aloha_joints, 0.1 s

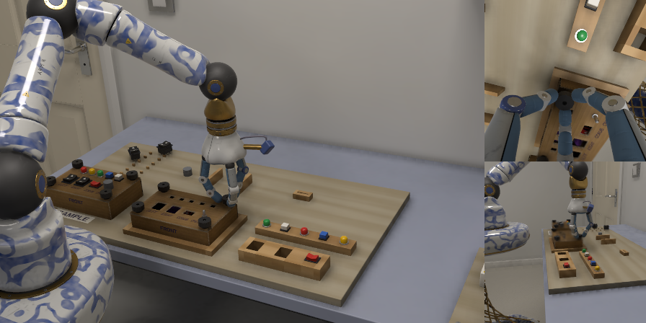R joints -26 48 -67 112 53 58 127, 450 -167 86, 0 0 -100, -97 23 0, 23, tips 0 -20 146, 17 9 147, -17 10 147. Torso joints 534. Base. Camera -592 -832 766, 77 46 -44, 48 -87 -7
[-0.452, 0.836, -1.161, 1.956, 0.929, 1.019, 2.212, 0.16, 0.000, -0.020, 0.146, 0.017, 0.009, 0.147, -0.017, 0.010, 0.147, 0.534, 0.000, 0.000, 0.000]

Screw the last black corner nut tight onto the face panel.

[-0.430, 0.801, -1.124, 1.954, 0.886, 0.994, 2.034, 0.18, 0.000, -0.022, 0.146, 0.018, 0.010, 0.146, -0.019, 0.010, 0.146, 0.534, 0.000, 0.000, 0.000]
